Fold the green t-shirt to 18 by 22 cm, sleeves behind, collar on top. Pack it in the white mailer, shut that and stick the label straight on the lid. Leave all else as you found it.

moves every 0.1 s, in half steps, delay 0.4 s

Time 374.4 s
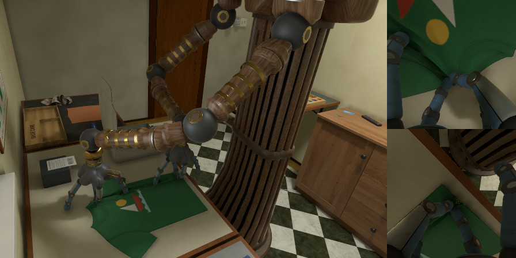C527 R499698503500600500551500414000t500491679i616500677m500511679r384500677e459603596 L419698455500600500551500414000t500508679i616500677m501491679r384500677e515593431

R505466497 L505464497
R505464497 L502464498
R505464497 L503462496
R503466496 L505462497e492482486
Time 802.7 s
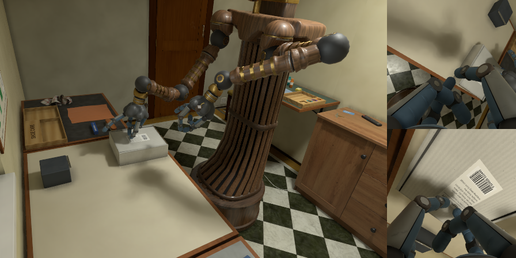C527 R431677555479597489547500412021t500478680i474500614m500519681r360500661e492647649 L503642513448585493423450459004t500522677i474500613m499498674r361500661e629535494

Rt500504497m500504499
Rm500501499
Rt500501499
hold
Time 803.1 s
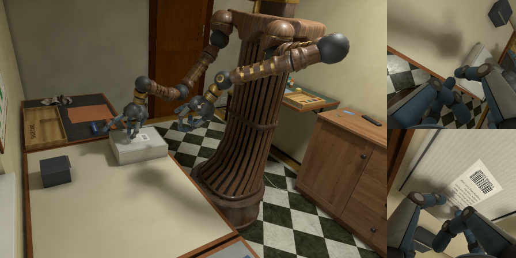C527 R431677555479597489547500412032t500473679i474500614m500525680r360500661e492647649 L503642513448585493423450459004t500522677i474500613m499498674r361500661e629535494

R499500504
R500502502
R502506502
R502508502
R501508504
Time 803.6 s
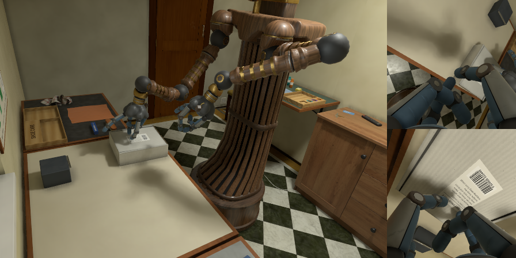C527 R431677555479597489547500412032t500476676i474500614m500528679r360500661e492647649 L503642513448585493423450459004t500522677i474500613m499498674r361500661e629535494

R500508502
R500508502
R502508502
R501512504m500500499
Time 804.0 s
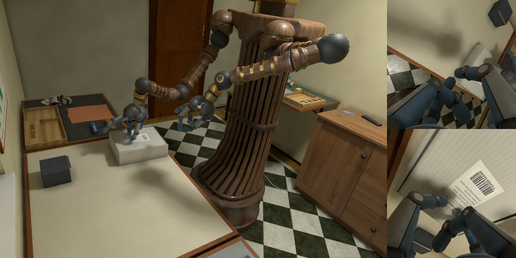C527 R431679555479597489547500412032t500476676i474500614m500528679r360500661e493647650 L503642513448585493423450459004t500522677i474500613m499498674r361500661e629535494

R499514504m501501500
R500498502500500500500m503502501
R499498504t500501500m504503503
Rm505502503
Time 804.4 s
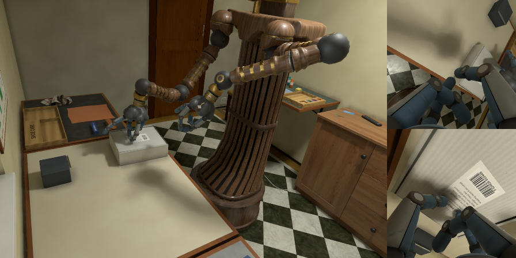C527 R432681555479597488547499412030t500476676i474500614m499526678r360500661e493648650 L503641513448585493423450459004t500522677i474500613m499498674r361500661e629535494

Rt500499500
Rm502502502
Rm501502501
Rm500503500
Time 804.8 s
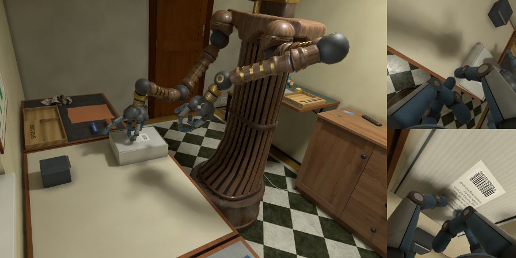C527 R431680555479597487547499412030t500477676i474500614m501527679r360500661e493648650 L502642513448585493423450459004t500522677i474500613m499498674r361500661e629535494

R501504506502502500500
Rm499504500
R499504506500500500500
R499506506498498500500m499502501
R499506506496498497500m500500501
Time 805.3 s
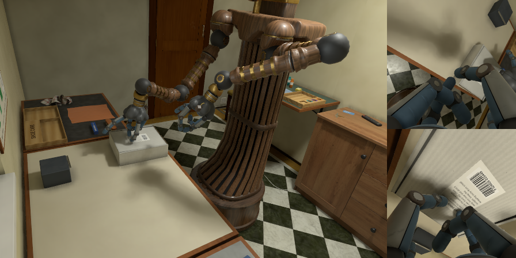C527 R431680555479597488547499412032t500476676i474500614m500527679r360500661e493648650 L503642513448585493423450459004t500522677i474500613m499498674r361500661e629535494

Rm500498501
R499508504498500500500t500501500m501495500
R499508506t500502499m501494500
R499508506t500503499m502494500
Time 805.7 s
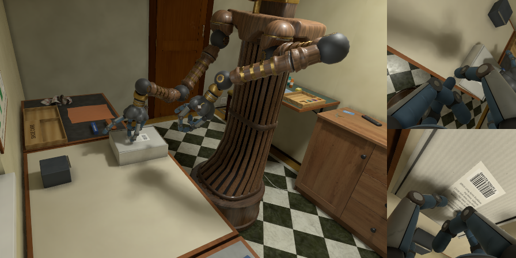C527 R431681556479597486547497412033t500476676i474500614m499529678r360500661e493649651 L503641513448585493423450459004t500522677i474500613m499498674r361500661e629535494

Rt500504498m503497501
Rt500502498m504500501
Rt500501498m504505502
Rt500500498m505509502
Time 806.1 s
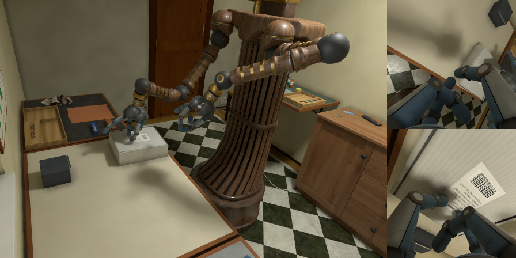C527 R431681556480597484547495412028t500477676i474500614m499525678r360500661e493649652 L503642513448585493423450459004t500522677i474500613m499498674r361500661e629535494

R501506504
R503502505504500499500m505509502
R505496505506502501500t500499501m505511503
R509490506507502503500t500499502m505510504
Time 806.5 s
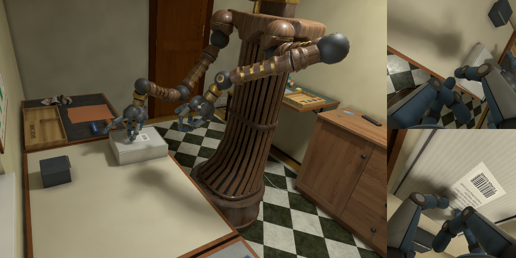C527 R431681556480597484547495412024t500480673i474500614m500524678r360500661e493649652 L503642513448585493423450459004t500522677i474500613m499498674r361500661e629535494

R510490510t500498502m502507503
R510494512504500501500m498500502
R509498518t500501498m494492499
R512498523t500502498m496492498
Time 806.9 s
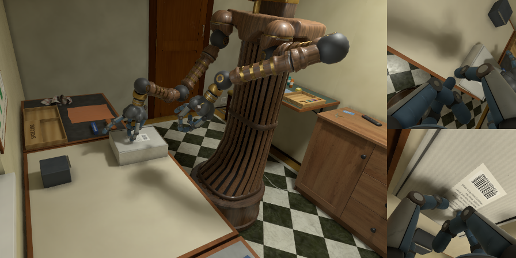C527 R431680557480597487546498411031t500480673i474500614m503530679r360500661e493649651 L502642513448585493423450459004t500522677i474500613m499498674r361500661e629535494

R514498525
R516498525
R514498523t500499501m501499499
R510500520t500498502
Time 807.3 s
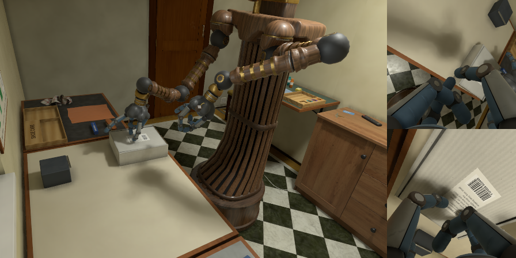C527 R433679559479597489546500411032t500479673i474500614m500531681r360500661e494650653 L503642513448585493423450459004t500522677i474500613m499498674r361500661e629535494

R507504516t500498502
R506510511
R504514509t500502498
R503512507m500501500
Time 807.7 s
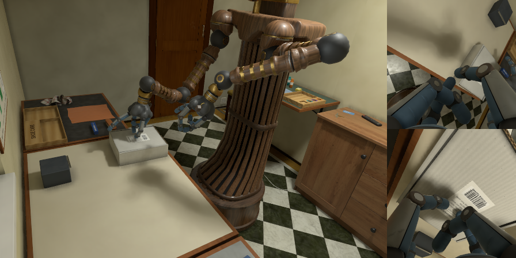C527 R436679564479597489546500411027t500480673i474500614m500527679r360500661e496654656 L503641513448585493423450459004t500522677i474500613m499498674r361500661e629535494

R501514506
Rm504502502
Rt500499501m507503503
Rt500498502m509501502
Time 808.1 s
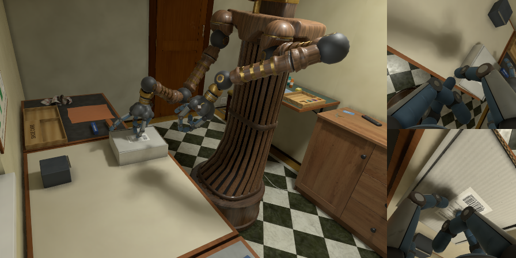C527 R437681566479597489546500411027t500480673i474500614m498527678r360500661e498655658 L503641513448585493423450459004t500522677i474500613m499498674r361500661e629535494

Rt500498503m509501502
R499508506m510501502
R501504506t500501498
R502498509504500501500t500501498
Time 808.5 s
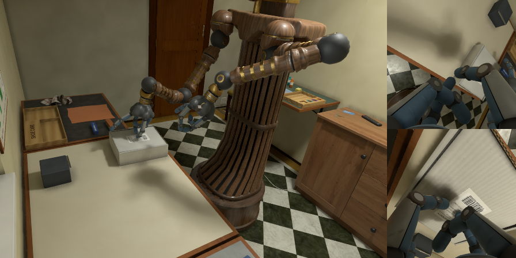C527 R437681566479597488546499411026t500480673i474500614m498526678r360500661e498655658 L503642513448585493423450459004t500522677i474500613m499498674r361500661e629535494

R504494511t500501498m507502502
R508494514m503504502
R512496514m496504501
R513496517t500499501m490503499
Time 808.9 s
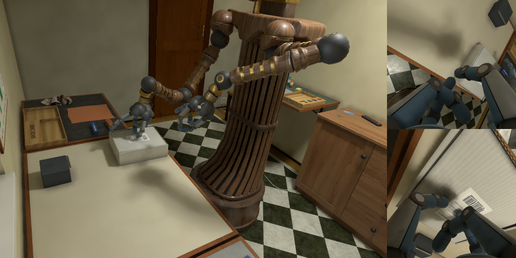C527 R437680566479597488546499411027t500479674i474500614m502526679r360500661e497655658 L502642513448585493423450459004t500522677i474500613m499498674r361500661e629535494

R514498521t500498502m492500498
R514498523m497498499
R514498521t500501498m501498499
R513498519t500502497m502498500
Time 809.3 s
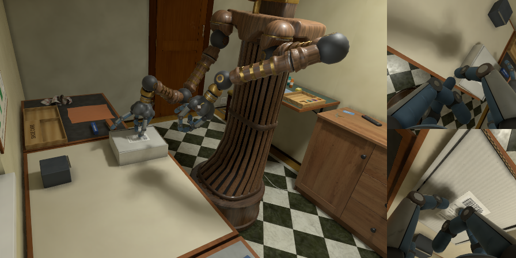C527 R439680569479597489546500411030t500480673i474500614m504529681r360500661e499657659 L502642513448585493423450459004t500522677i474500613m499498674r361500661e629535494

R509500516t500502498
R506506511
R506514509t500500501
R505514507t500499502
